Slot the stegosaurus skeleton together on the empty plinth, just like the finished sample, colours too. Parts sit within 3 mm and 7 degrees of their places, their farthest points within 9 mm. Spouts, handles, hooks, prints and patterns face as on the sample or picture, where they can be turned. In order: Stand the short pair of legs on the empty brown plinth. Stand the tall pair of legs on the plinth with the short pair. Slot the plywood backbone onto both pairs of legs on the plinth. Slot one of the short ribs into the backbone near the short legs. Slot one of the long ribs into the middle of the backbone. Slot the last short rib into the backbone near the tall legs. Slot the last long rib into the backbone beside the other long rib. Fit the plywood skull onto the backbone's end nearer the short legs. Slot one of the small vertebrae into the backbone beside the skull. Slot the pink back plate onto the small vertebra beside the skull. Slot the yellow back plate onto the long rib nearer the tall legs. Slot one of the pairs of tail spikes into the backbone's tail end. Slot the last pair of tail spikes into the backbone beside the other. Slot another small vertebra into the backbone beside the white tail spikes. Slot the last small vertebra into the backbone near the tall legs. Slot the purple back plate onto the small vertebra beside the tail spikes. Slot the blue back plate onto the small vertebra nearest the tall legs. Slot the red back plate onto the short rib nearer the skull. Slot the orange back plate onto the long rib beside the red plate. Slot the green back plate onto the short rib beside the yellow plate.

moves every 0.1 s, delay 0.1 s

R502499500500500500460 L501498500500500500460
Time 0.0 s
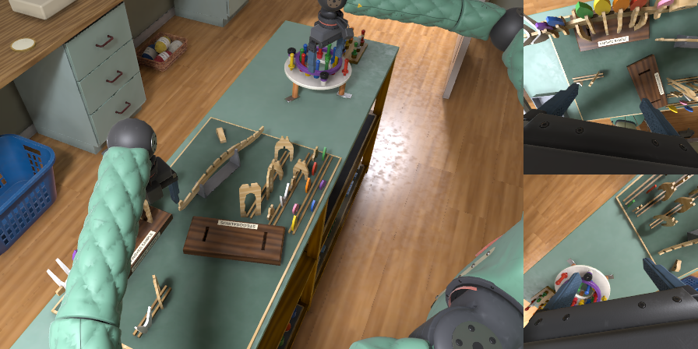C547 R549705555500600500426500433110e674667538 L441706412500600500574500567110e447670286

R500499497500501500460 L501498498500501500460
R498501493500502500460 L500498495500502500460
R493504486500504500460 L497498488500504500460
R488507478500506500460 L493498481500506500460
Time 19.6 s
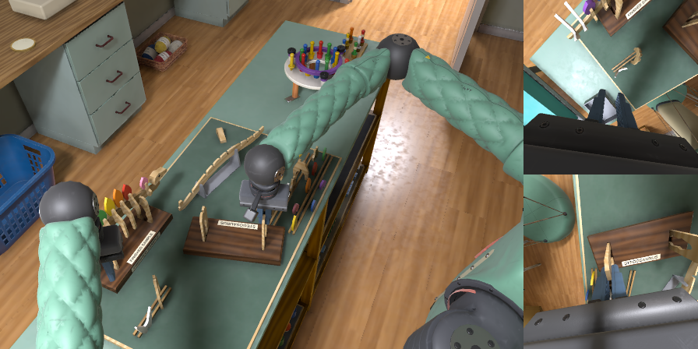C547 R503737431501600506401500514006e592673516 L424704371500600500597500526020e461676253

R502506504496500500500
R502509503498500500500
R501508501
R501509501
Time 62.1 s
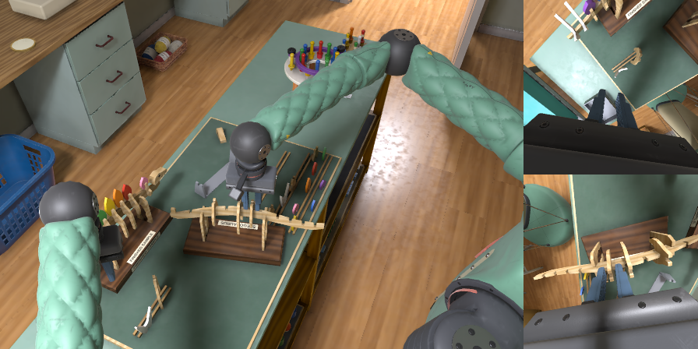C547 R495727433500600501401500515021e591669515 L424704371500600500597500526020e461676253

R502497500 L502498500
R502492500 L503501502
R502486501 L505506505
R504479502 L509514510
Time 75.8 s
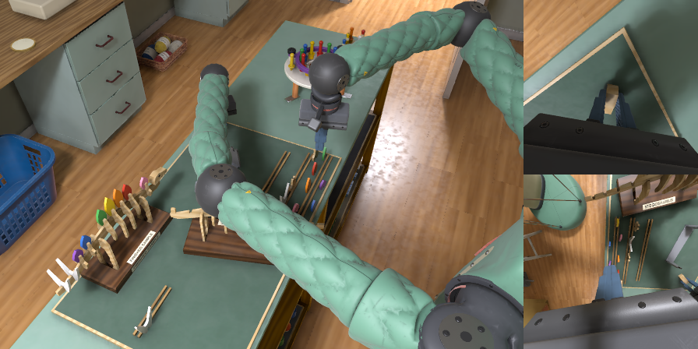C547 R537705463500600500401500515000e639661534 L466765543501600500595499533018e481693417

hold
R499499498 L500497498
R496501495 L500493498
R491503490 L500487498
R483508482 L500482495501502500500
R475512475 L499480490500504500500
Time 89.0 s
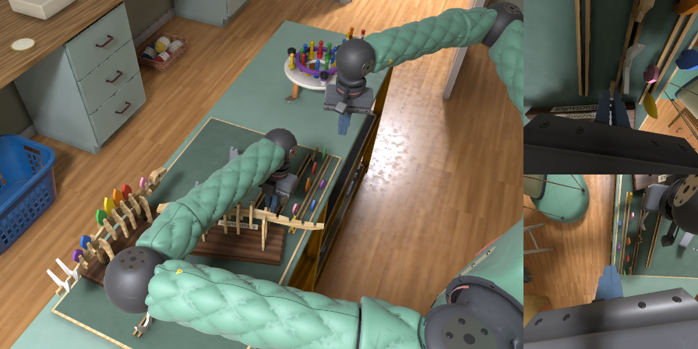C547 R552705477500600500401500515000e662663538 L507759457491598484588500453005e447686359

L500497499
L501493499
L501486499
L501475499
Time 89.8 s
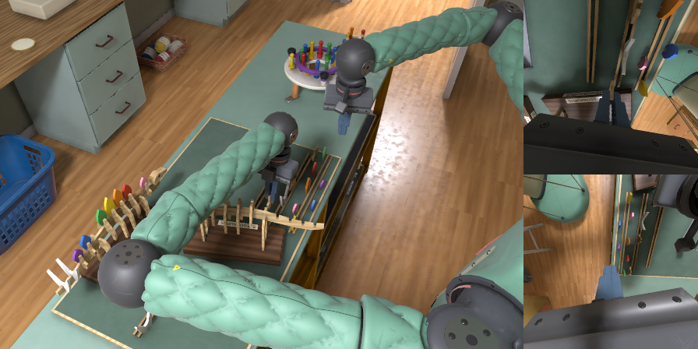C547 R553705477500600500401500515000e662663538 L506742457491598484588500453006e447677357

R491501491 L484461494500497500500
R483505483 L476464491500496500500
R475508476 L471467489500494500500
R467511469e450502494 L464469486500493500500
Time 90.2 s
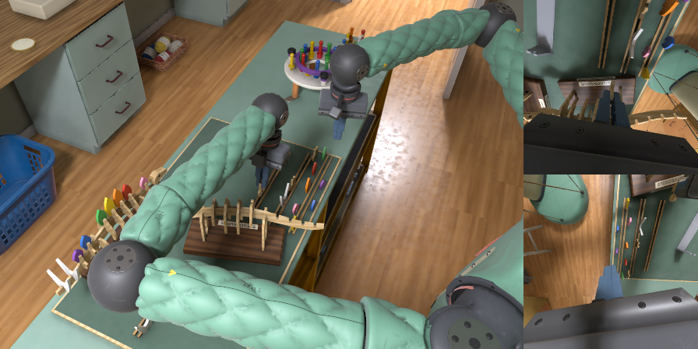C547 R546707471500600500401500515000e652663537 L497727454492598484591500458005e445671349

R462512465 L460470485500492500500
R460513463 L456471484500492500500
R461514463 L457476484499492500500e497494475
R461514463 L457480485499492500500e498494478
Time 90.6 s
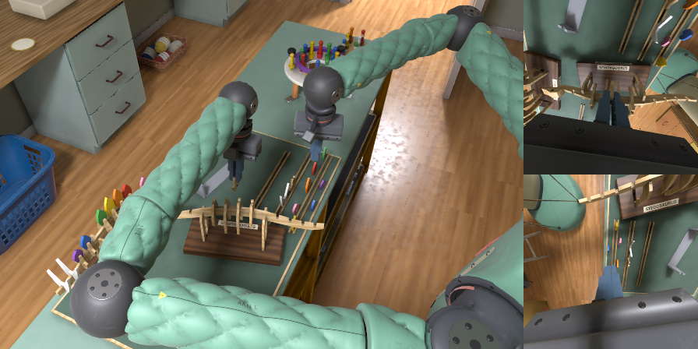C547 R530713457500600500401500515000e630664533 L480716448495598483595499469005e444667337

R461513463 L459483486500491501500
R463513465 L464491487500492501500
R464513466e451507479 L470497489500494500500
R466512468 L474505491500495500500
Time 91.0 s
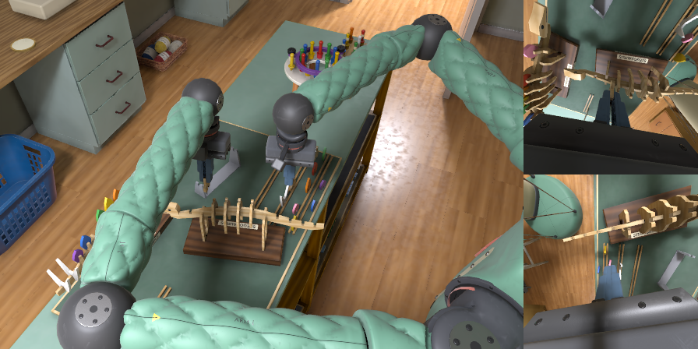C547 R515718444500600500401500515000e613665527 L465712443497598482598500479005e443665329

R471509473 L479511492500496501500
R479510479 L485517494500497501500
R486510485 L490521496500498500500e499510500
R493509493 L495523498
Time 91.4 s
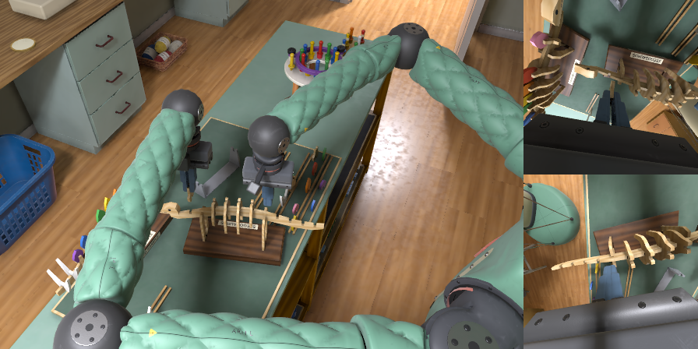C547 R504724433500600500401500515000e598667519 L456718439498598482599499484005e443669324

R498507497 L498522500500499500500
R501504500500500500500 L501516500
L502509500
L502503499
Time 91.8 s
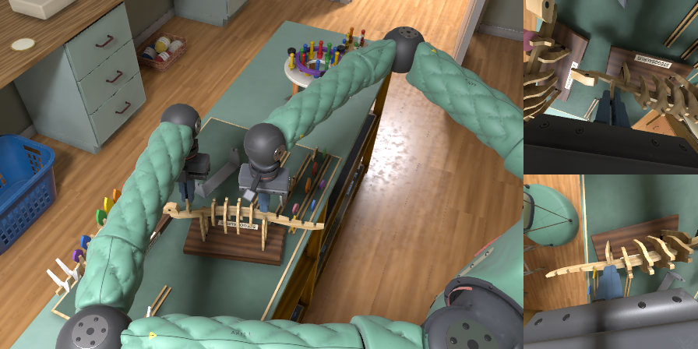C547 R502727432500600500401500515000e595669518 L455727439498598482599499485005e442672323

hold
L501498500
hold
hold
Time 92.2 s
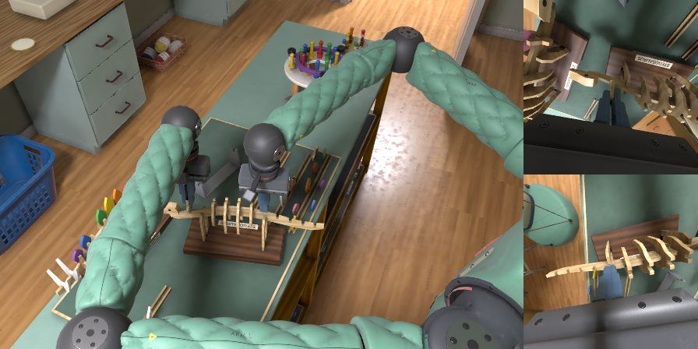C547 R502727432500600500401500515000e595669517 L455728439498598482599499485005e442673323

hold
R502498500 L502498500
R503498501 L503498501
hold
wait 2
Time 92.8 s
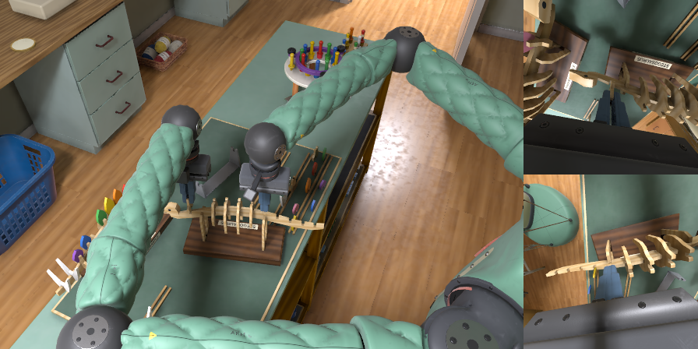C547 R503726432500600500401500515000e595669518 L455728439498598482599499485005e442673324

R501502499 L501500499500500501500
R501505499 L500502499
R502506499 L500504500
R502505500 L501506500
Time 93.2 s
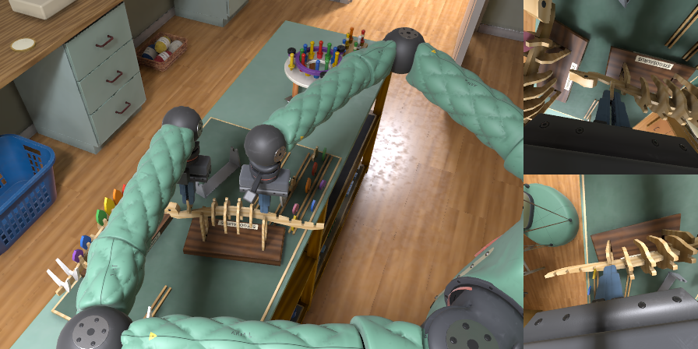C547 R503728432500600500401500515000e595670518 L455729439497598482599500485005e442673324

R501503500 L502507500
R501502500 L502507499500500501500
L501507500
L501509500
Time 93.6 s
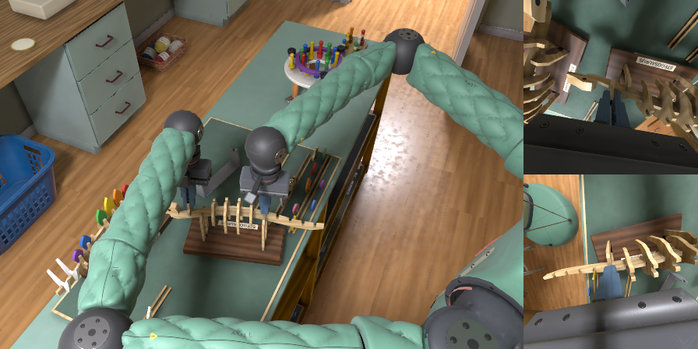C547 R503729432500600500401500515000e595670518 L455732439496598482599501485005e442674324

L501509500
L501509500
L501507500
L501505500
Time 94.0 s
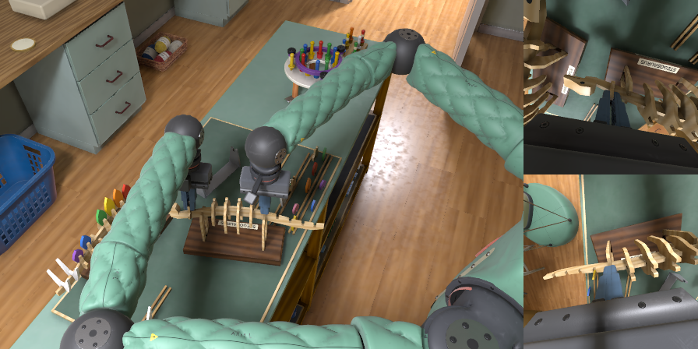C547 R503729432500600500401500515000e595670518 L455735439496598482599501485005e442676324

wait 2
L501502500
L501500500500500500515
Le500500504
hold
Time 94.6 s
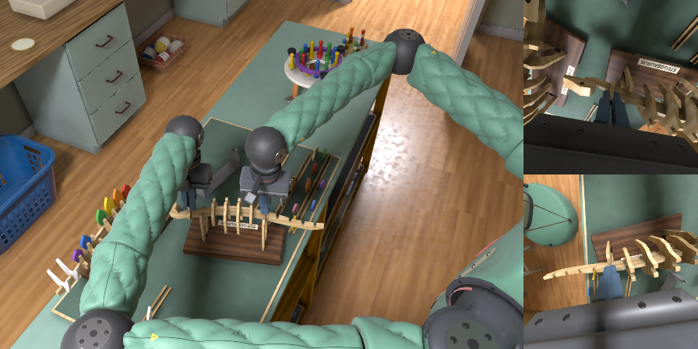C547 R503729432500600500401500515000e595670518 L455735439497598482599501485007e442676324

hold
L503498499
R501497500 L503494499
R503492501 L504488500
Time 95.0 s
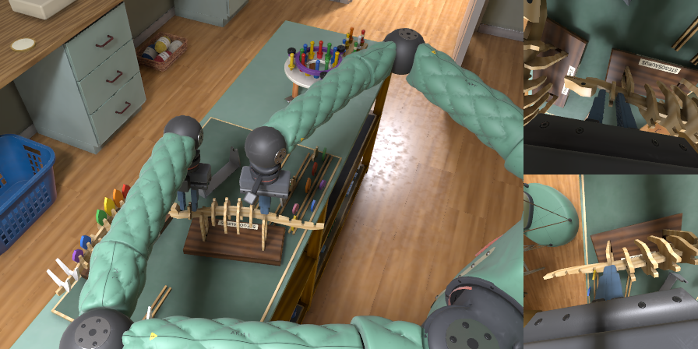C547 R503729432500600500401500515000e595670518 L455735439496598482599501485020e442675324

R509487506 L504478501
R517485513 L506471501500501501500
R528485523 L511469503501502501500
R536485531 L517473505501503500500e501491509
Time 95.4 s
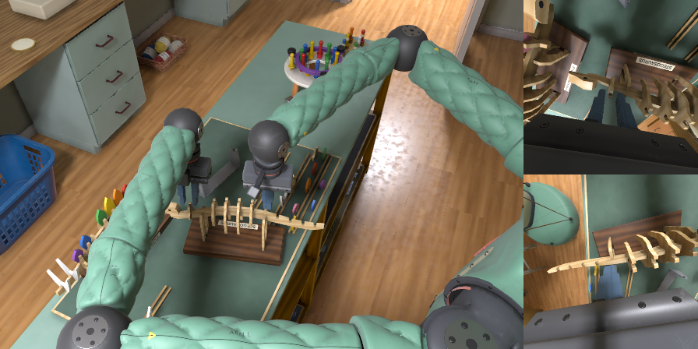C547 R507725436500600500401500515000e603668522 L456727440496598482599501484020e442672324

R540486535 L522480507501504499500e501494512
R541486537 L526486508501505499500e501496514
R541485536 L530494509502506499500e501499516
R542485536 L535500510503506499500
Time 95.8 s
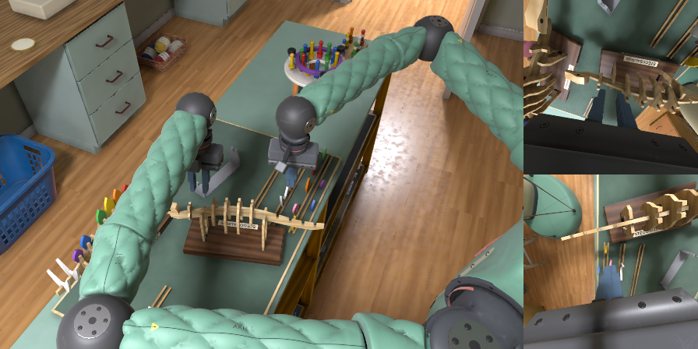C547 R521720449500600500401500515000e618667529 L464720442496599484598501479020e443669327

R541486535e551498514 L540506512503507499500
R541486536e553497512 L544510513503508499500
R542485536 L546515514503509499500
R542485537 L549520514503509499500
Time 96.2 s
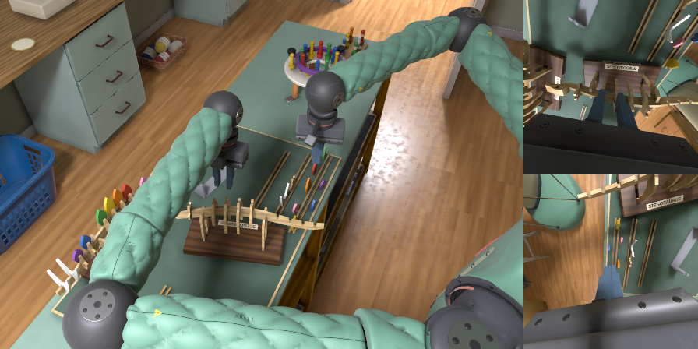C547 R537714464500600500401500515000e641665536 L479722447495599489595501469020e443669333

R542486537 L549522515503509498500
R541487536 L549522515503509498500e504514532
R537487532 L548523514504509498500e505515532
R532488527 L547523514504508498500e507516534
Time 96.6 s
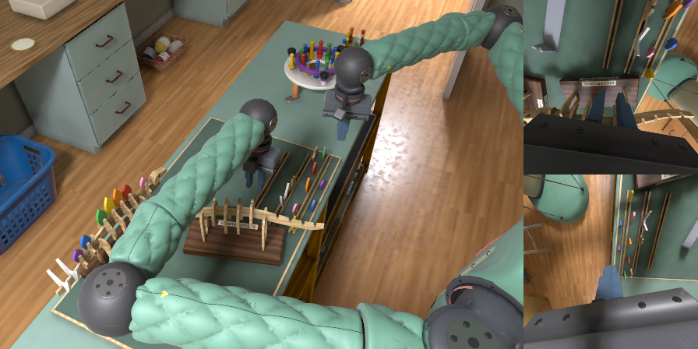C547 R554709479500600500401500515000e665665538 L499731454496600493590500457020e444674345

R525490521e531501498 L545523513503508498500e506517534
R520494517 L542523512503508498500e508520533
R513492511 L534521510503507498500e507517526
R508497505 L526526506502505498500e506518520
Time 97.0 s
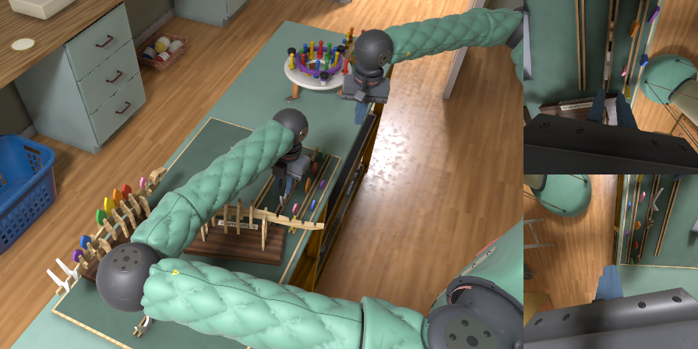C547 R566705490500600500401500515000e683665537 L520742460498600499584501446020e447681360

R503498501 L515524503
L507521500
L502515499
L501509499
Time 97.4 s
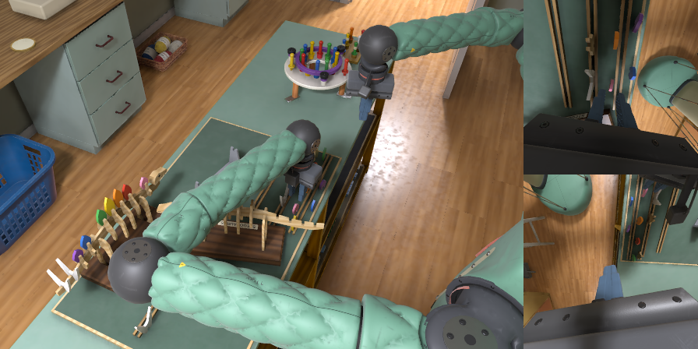C547 R568705492500600500401500515000e684665537 L525751462499600500582500443020e448686363

L500503499
L500501499500501500500
R500498499
hold
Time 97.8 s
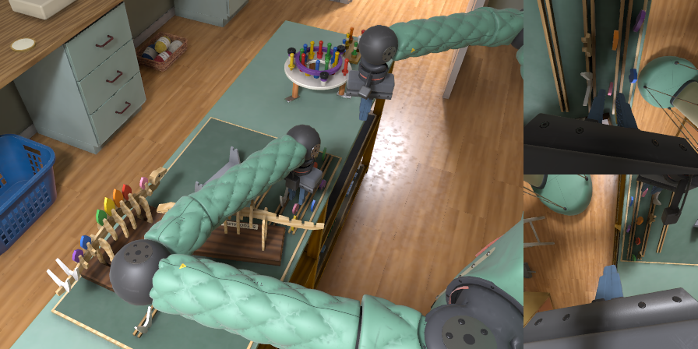C547 R568705491500600500401500515000e684665537 L525754462500600500582500443020e448687363

hold
hold
R499499497 L499498498
R498499496 L498499497
hold
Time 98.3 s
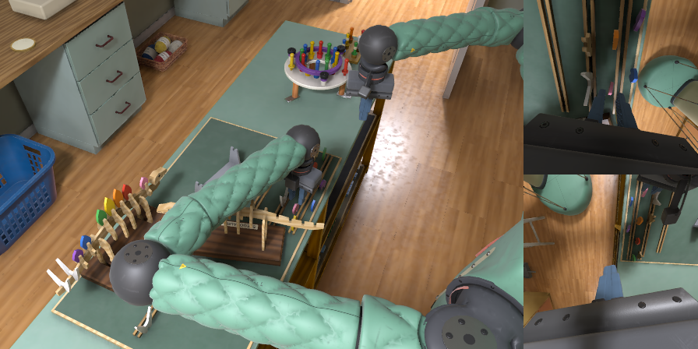C547 R568705491500600500401500515000e684665537 L525754462500600500582500442020e448687363

R499498498 L500499498
hold
hold
L500503499
L500508498
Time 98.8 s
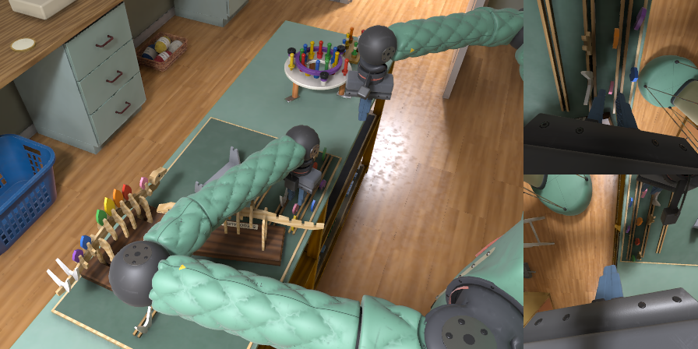C547 R567705491500600500401500515000e683665537 L525754462500600500582500442020e448687363

L500513498501499499500
L501515499
L501512499
L501508499
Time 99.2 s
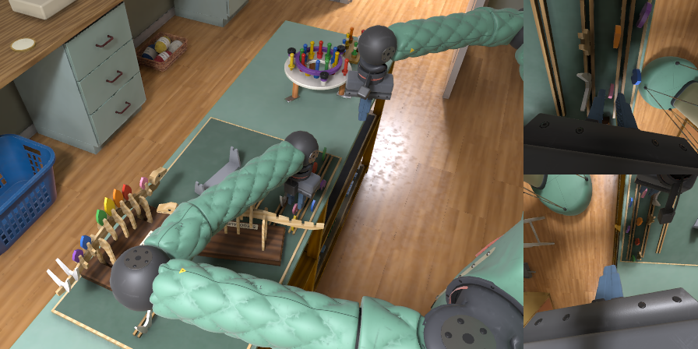C547 R567705491500600500401500515000e683665537 L525759461500600500582500443020e448691362

hold
hold
L500498499500500500480
hold
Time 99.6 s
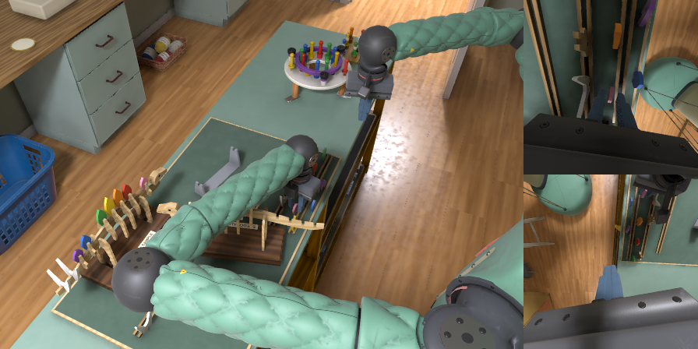C547 R567705491500600500401500515000e683665537 L525762462500600500582500443020e448692362

hold
hold
L500498498
L500493498
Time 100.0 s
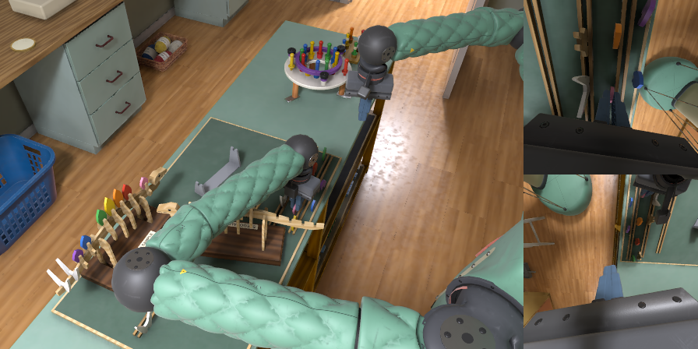C547 R567705491500600500401500515000e683665537 L525762462500600500582500443005e448692362

L500487499
L499477499e501488503
L498470498500501500500
R497499495 L493466497500503500500
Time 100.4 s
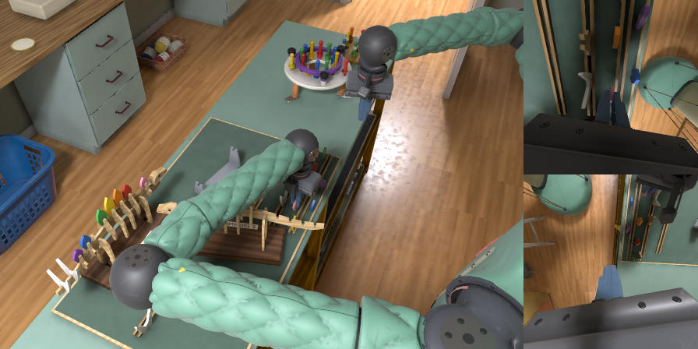C547 R567704491500600500401500515000e683665537 L525753461500600500582500443005e448687362

R492501490 L487469494500506500500
R483503483 L477473492500510500500
R475506477 L469476489500514500500
R468508471e454499502 L462476487500517500500e494489471
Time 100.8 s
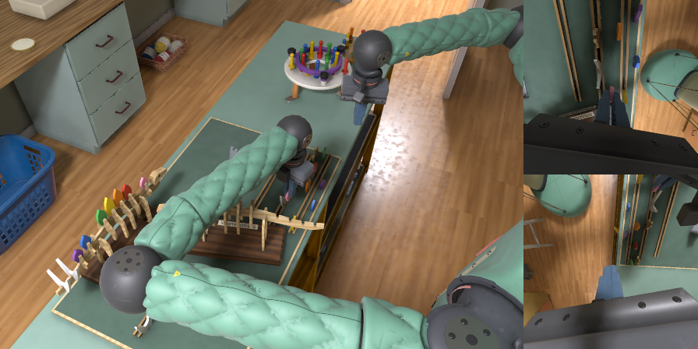C547 R563706487500600500401500515000e678665538 L518743459500600500575500434005e447682357

R463509466 L458476486500519500500e494490470
R461509463 L457476485500519500500e495490470
R461510462 L457477485500519500500
R461510462 L457476486500520501500
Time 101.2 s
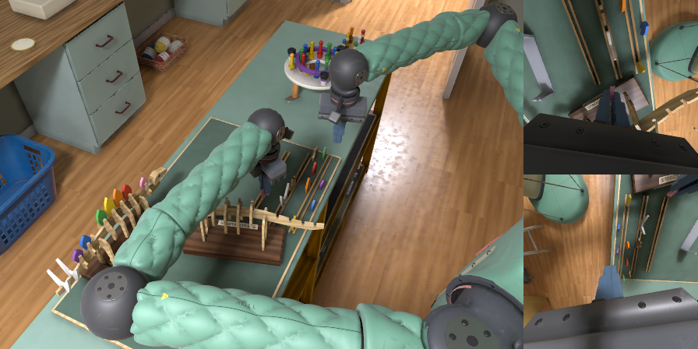C547 R548710473500600500401500515000e658663538 L501734454501600500556500417005e444677343

R461510463 L458476486500520501500
R462509465 L459476486499519501500
R461510464e444505486 L458476486499520500500
R462510464e447504484 L459477487500520500500e499494478
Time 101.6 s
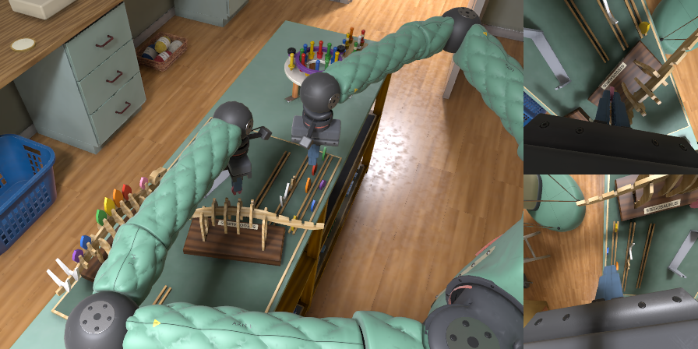C547 R531715458501600500401501515000e634665534 L483725448500600499530499405005e442674330

R462510464 L458476487500520500500
R464509466 L462476487500518501500
R465509467 L465479488500517501500
R468508470 L469486491500515501500
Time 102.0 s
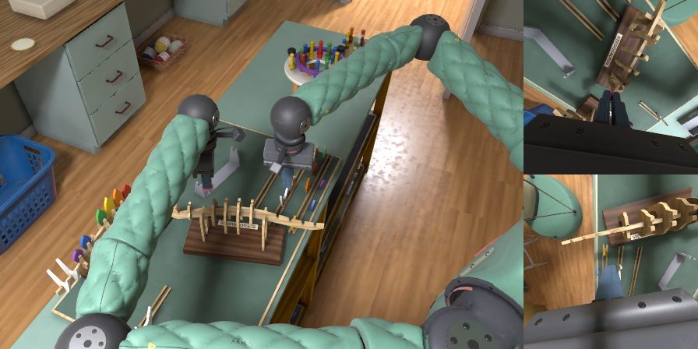C547 R513720441501600500401501515000e607666524 L464715442500600499500499400005e442671318

R473507474 L475493492500512500500
R479508480 L482503494500509500500e500503496
R486509486 L490513496500506501500
R493508493 L497519499
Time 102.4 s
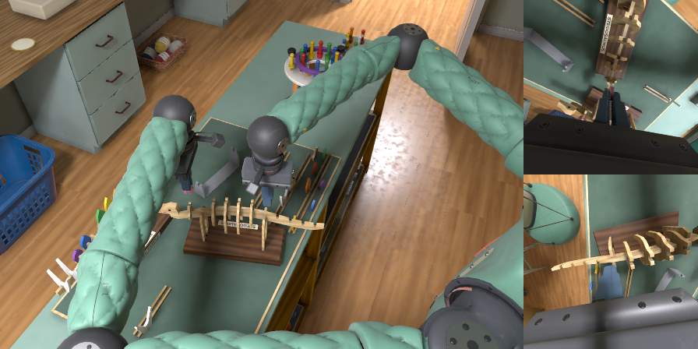C547 R503724432501600500401501515000e595668518 L455716439500600499486499401005e443672314

R499506497 L500521500
R502503500 L501517500
L502510499
L502503499
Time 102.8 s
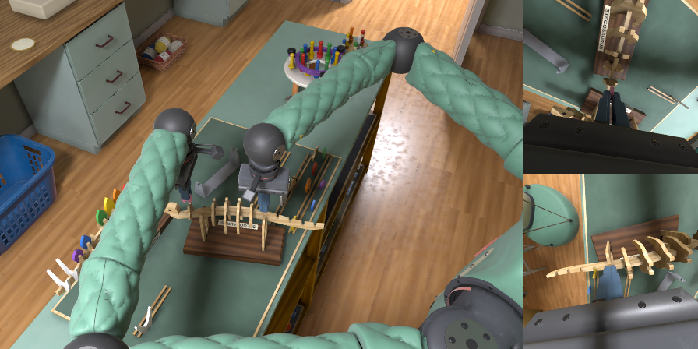C547 R502726432500600500401500515000e595669517 L455723439499600499485499401005e442675314

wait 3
R501499500
hold
R502499501 L503498502
R503499502
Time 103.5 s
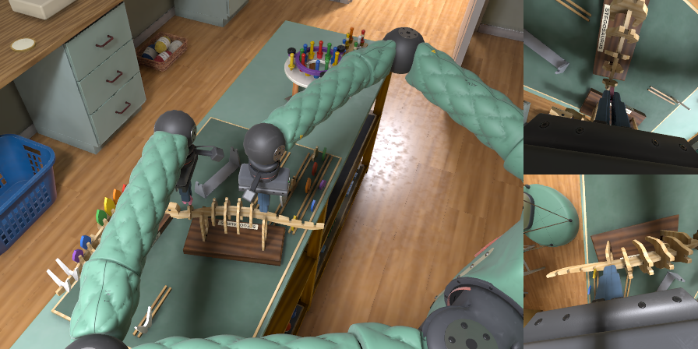C547 R502726432500600500401500515000e594669517 L455724439499600499485499401005e442675314

hold
hold
hold
R501501499 L502500499
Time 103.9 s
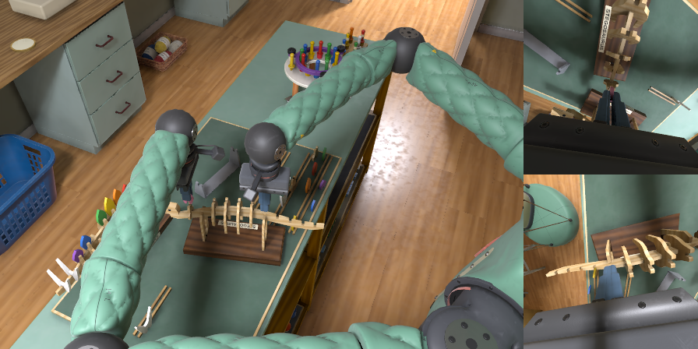C547 R503727432500600500401500515000e595669518 L455724439499600499485499401005e442675314

R502505499 L503501500501499500500
R502506500 L502503500
R502505500 L502505500
R501503500 L501506500
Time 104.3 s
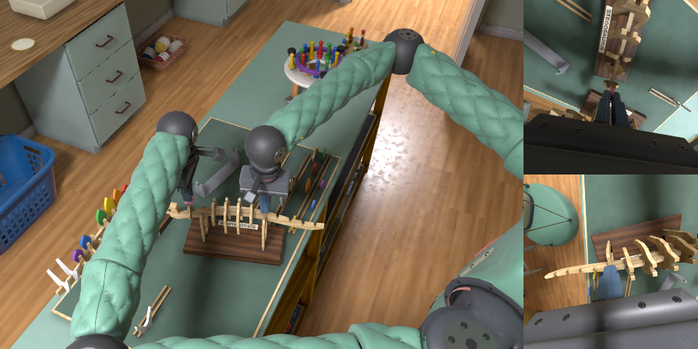C547 R503729432500600500401500515000e595671518 L455725439500600500486500401005e442676314

L501505500500500501500
R501502500 L501505499
L501507499500500500500
L501507500
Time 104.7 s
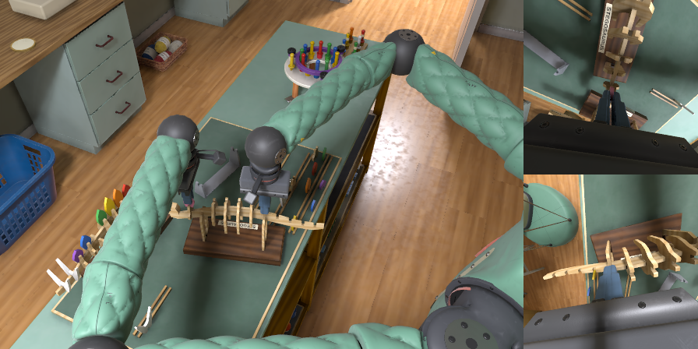C547 R503729432500600500401500515000e595671518 L455727439499600500486500401005e442677314

L501507500500501499500
L501506500
L501505500
hold
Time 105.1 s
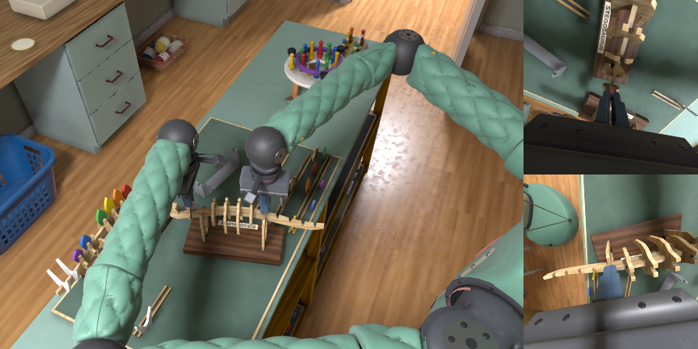C547 R503729432500600500401500515000e595671518 L455730439500600500485500401005e442678314

hold
L502502500
L502501500500500500515e500498504
Re498502499 L502500500e500499503
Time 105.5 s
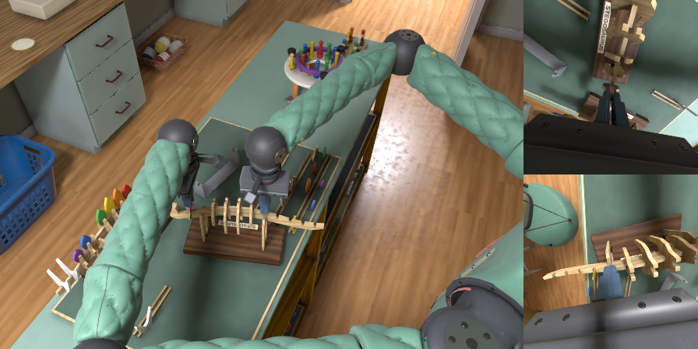C547 R503729432500600500401500515000e595671518 L455730439500600500485500401005e442678314

hold
hold
L501497499
R501497500 L501492499
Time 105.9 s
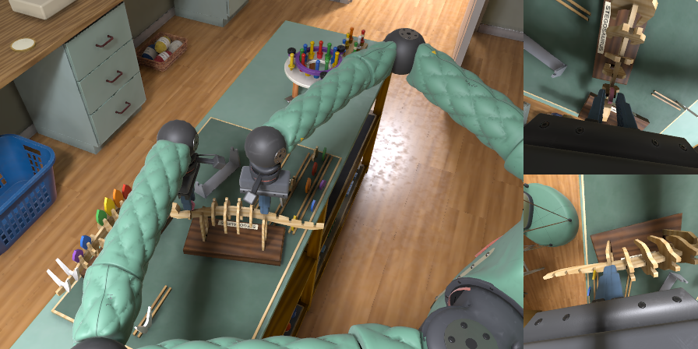C547 R503729432500600500401500515000e595670518 L455730439500600500485500401020e442678314

R502492500 L501487499
R505486502500501501500 L498482496500498500500
R509483504500503501520 L493480491500494500480
R515489508500506500500 L486483484500490500500
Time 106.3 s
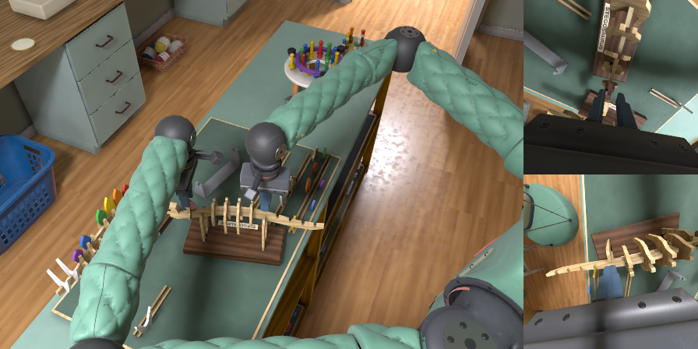C547 R504725433500600500401500517000e597668519 L453724437500600500489500401017e443676311

R521500513500508500500 L480488479500487500500
R527512519500510500500 L475491474500483500500e502500478
R531519521500512500500 L472491471500481500500e504498476
R531524521500513500500 L470490468500480500500
